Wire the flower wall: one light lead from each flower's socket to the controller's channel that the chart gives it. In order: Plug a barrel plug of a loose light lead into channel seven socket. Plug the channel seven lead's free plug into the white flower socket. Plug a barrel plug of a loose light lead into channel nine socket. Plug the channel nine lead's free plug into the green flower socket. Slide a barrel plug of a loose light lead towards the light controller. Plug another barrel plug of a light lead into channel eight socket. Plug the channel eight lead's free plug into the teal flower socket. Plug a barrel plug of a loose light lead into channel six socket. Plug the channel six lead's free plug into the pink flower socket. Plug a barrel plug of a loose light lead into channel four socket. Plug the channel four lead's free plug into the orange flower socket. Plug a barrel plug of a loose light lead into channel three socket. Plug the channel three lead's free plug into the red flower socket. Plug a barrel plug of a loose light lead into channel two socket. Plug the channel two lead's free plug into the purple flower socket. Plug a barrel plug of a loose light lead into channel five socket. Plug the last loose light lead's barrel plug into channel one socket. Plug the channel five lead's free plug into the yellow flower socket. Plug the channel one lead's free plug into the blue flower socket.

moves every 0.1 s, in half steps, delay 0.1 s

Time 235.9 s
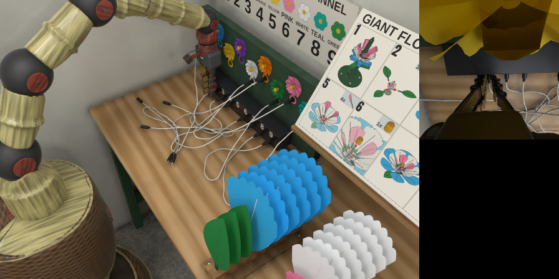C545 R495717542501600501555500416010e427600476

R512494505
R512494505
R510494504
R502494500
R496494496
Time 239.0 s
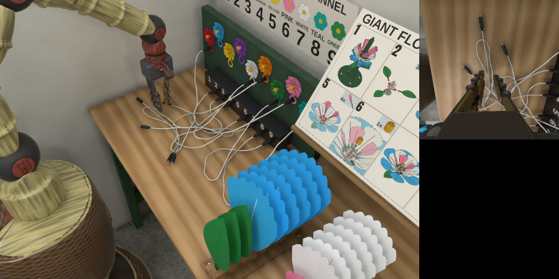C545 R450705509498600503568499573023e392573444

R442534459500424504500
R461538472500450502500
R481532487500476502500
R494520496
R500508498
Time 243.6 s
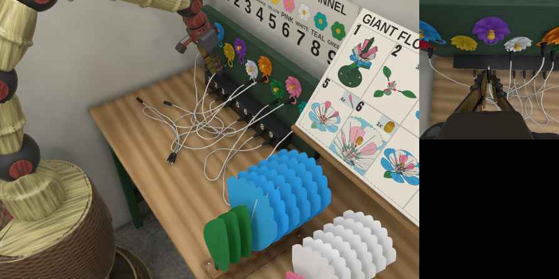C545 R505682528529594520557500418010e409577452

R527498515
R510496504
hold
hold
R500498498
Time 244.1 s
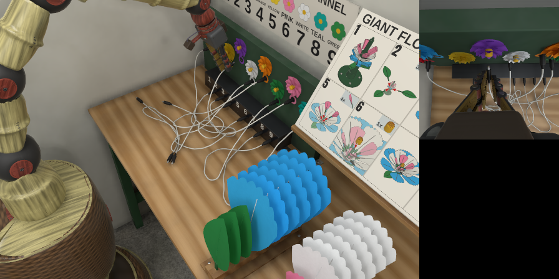C545 R509682530530593520556500417010e412579454

hold
hold
R512496505500502500506
R526494511
R527496513
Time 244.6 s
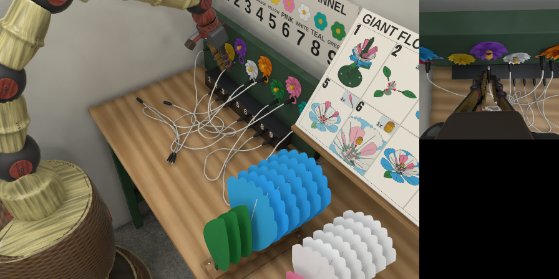C545 R511682531530593520556500417010e414580456

R520498509
R512496505
R510492504502500498500
R506492502508500490500
R502492500515500479500
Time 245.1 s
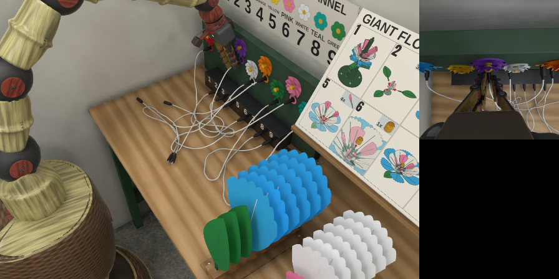C545 R515682533531593521556500417011e416582457

R500488496517500473500
R498482496517500475500
R500486498515500479500
R500492498511500484500
R500494498504500490500
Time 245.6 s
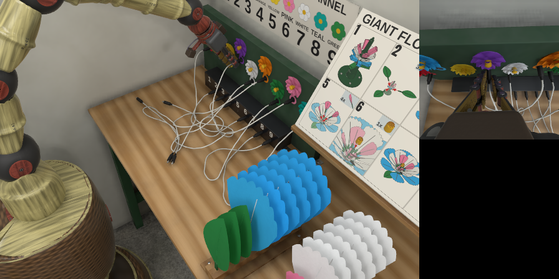C545 R515681533548581532556500417011e408578451

R500492498502500496500
hold
hold
hold
R500494498500500498490
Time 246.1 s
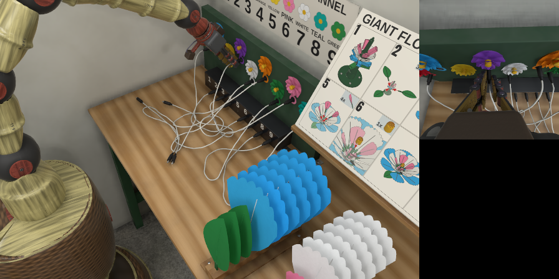C545 R515681533549581533556500417011e407578451

hold
hold
R500494500502500500500
hold
hold
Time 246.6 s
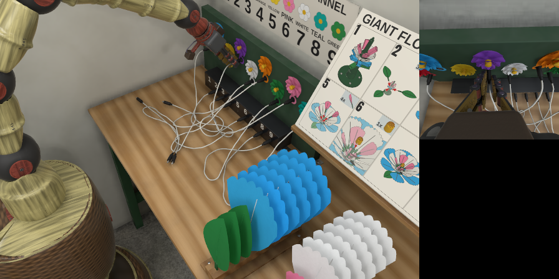C545 R515681533549580533556500417010e407578451

R508498502502502496500
R512500505504502492500
R516500507
R518500509504500496500
R518498509
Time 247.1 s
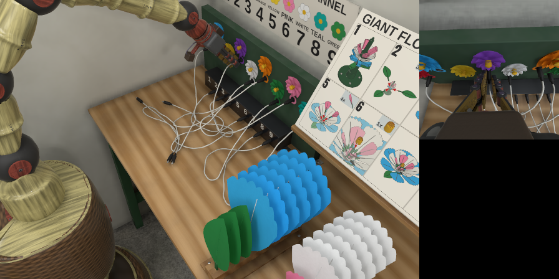C545 R516681534552578534555500417011e408579452

hold
R502498498
R494498494
hold
hold
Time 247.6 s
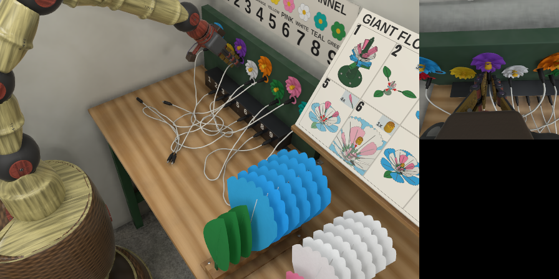C545 R516681534553577535555500417010e407578451

R494496494
R494496494498500500513
hold
hold
hold
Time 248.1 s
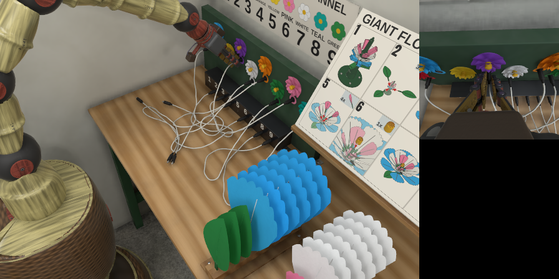C545 R516681534553577535555499417011e407578451

hold
R498498496
hold
hold
R496494496
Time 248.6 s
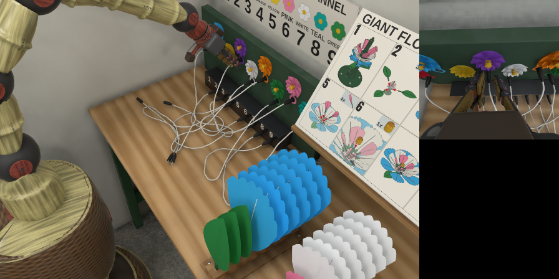C545 R516681534553578534555499417023e407578451

R481480487
R461464474
R428462453
R401472434500502502500
R387492421498514504500
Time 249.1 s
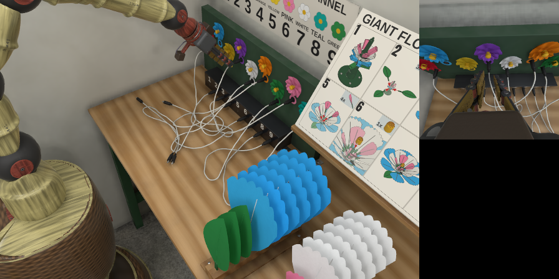C545 R503676525553578534555500416023e395572441

R391506417496528508500
R409524418495548514500
R429532417493568518500
R446542414495584524500
R454544414497596526500
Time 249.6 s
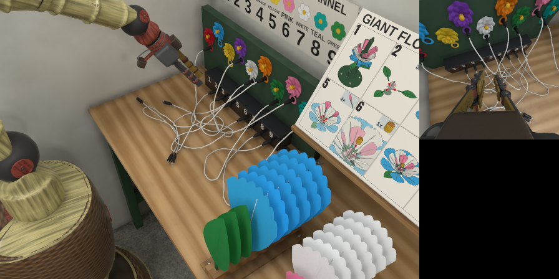C545 R481681505553584508513501401023e382572433

R460548412501602528500
R462548412505604526500
R464548408511604526500
R464548406515604523500
R464548404519604519500
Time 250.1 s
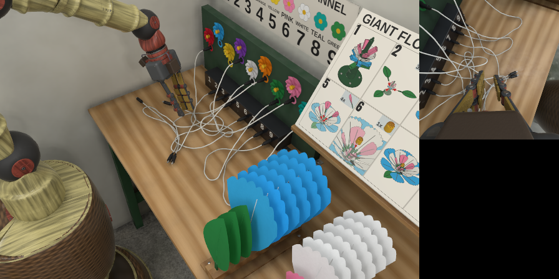C545 R472694483524595479432501427023e388574437

R464550404521602517500
R464550404523600513500
R466550406524598507500
R469554419522584503500
R475558435516566499500
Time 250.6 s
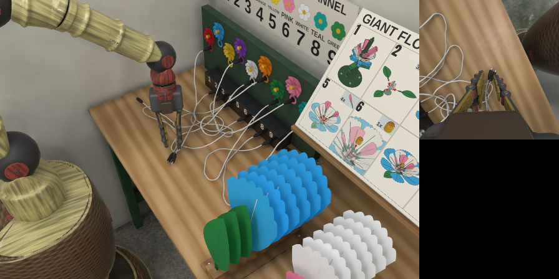C545 R464708460500600491400500503023e389575430

R484550461508540498500
R493536484
R498518498
R500506500
hold
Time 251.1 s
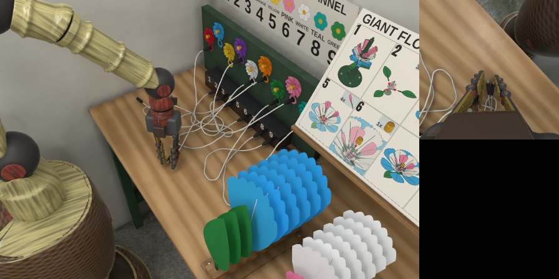C545 R462716455499600494402500521023e391577429

hold
R502506496502502500495
R504516494
R504520494
R502518500
R500510506
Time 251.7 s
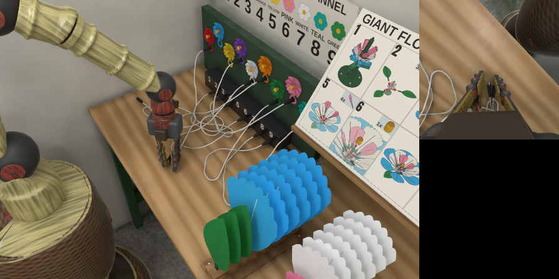C545 R463720455498600495402499521019e394578430

R501506512
R503500518
R503500520
R503498518
R503498512
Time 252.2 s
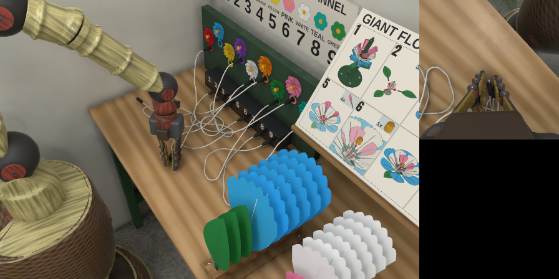C545 R464721459498600495402500521018e397579432

hold
hold
hold
R498498498500500500490
hold
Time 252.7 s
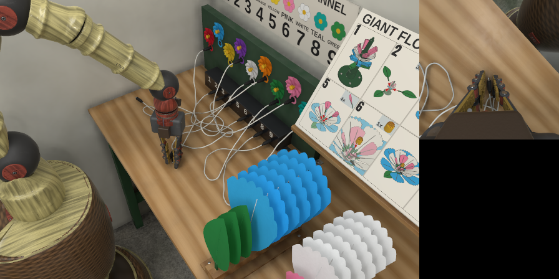C545 R465721460499600495402500521018e397579433

hold
hold
hold
hold
R500496500
hold
